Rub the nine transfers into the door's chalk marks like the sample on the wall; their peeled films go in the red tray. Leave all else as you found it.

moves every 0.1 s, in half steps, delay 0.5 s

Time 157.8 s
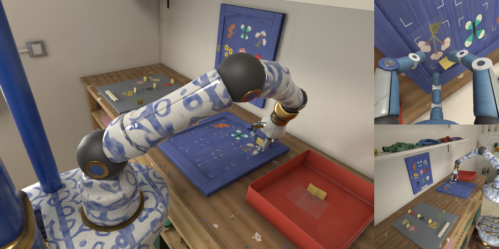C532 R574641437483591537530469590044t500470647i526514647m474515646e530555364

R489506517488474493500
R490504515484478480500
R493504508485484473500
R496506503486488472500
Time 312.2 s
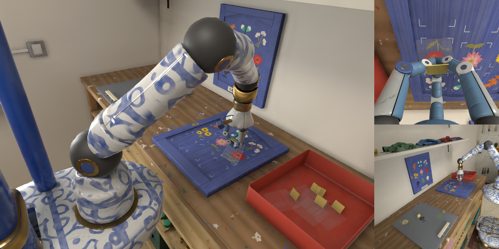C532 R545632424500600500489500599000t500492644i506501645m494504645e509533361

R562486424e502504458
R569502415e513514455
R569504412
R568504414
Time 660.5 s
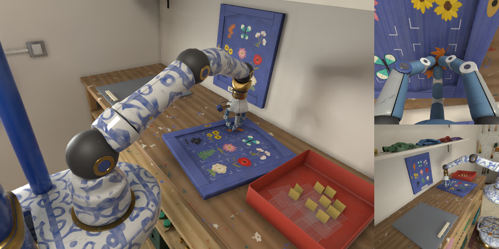C532 R555646472500600501505499600008t500489646i510506647m490508647e505561412

R501496503
R511486504t500498501m500501500
R519480506t500501500m501500500
R516488504t500503499m501500499
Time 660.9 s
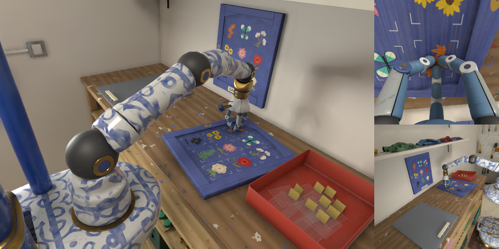C532 R556646472500600500505500600008t500487647i510506647m489506647e505563412

R506496501
Rt500502499
R500502500
R497502501500498500500
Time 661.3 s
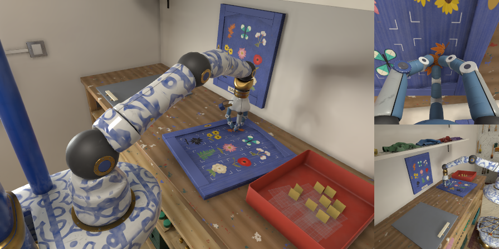C532 R558643473500600500505500600010t500485648i510506647m489506647e506565413

R481504501496486498500
R463504500492470498500
R452504501492462498500
R452504501492460498500
R452504501490460497500
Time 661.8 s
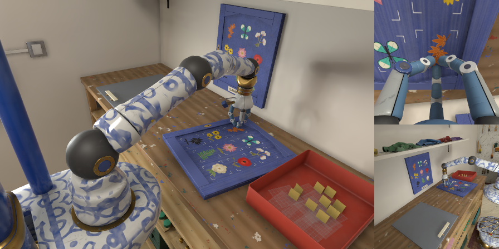C532 R559642474500600500505500600008t500488647i510506647m490506646e506566413

R453506499490462497500
R456508501492466498500
R463512500494472499500
R478516502496484500500
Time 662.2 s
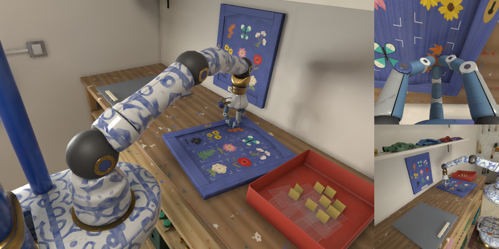C532 R552642474501600496484504599008t500488647i510506647m490506646e502560414

R491516504
R497512505
R493506508500500500500
R488504509500498500500i500501500
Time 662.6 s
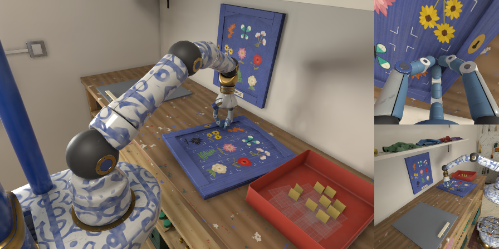C532 R543643474505599491459511591008t500488647i510506647m490506646e497556415

R485504510500496500500
R483502511500494500500m501502501
R481502514i501504501m501504501
R479504514500496500500i502505502
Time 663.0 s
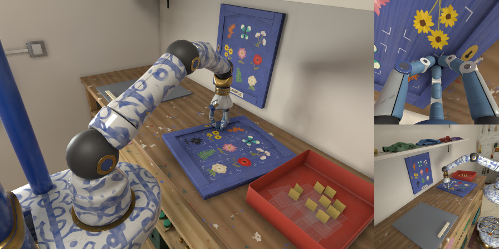C532 R540646474506599489455512588007t500488647i510505647m490505646e497557416

R476504514502494501500i502507502m501506501
R475504516i503508503
R475502516501496503500i503509503m501507502
R475502516501494503500i504510503m501508502
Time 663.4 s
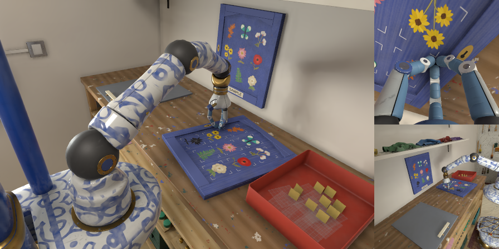C532 R538645476506599489452513587005t500488647i509502645m489501646e496556417

R475504516i504511504m501509502
R475504516502494501500i504512504
R476502514i505512504m501510502
R484496509i505513504m502511502
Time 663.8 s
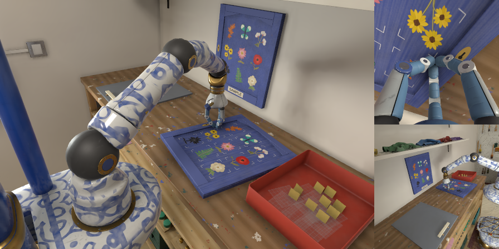C532 R535646478507599489450513586005t500488647i508501645m489500646e494556418

R495486502499498502500i505513504m502512501
R502472496i505512503m503512500
R507464492
R507476492i500498500m499497500
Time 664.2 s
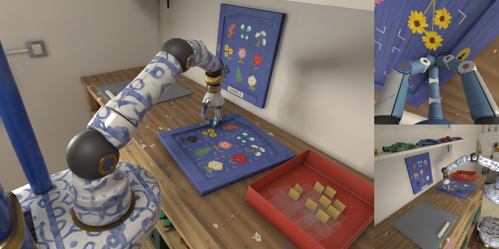C532 R532645480507599490447512584005t500488647i508502645m488500646e493555419

Ri497492498m498493500
Ri497491498
Rm500496499
R502502496502502501500
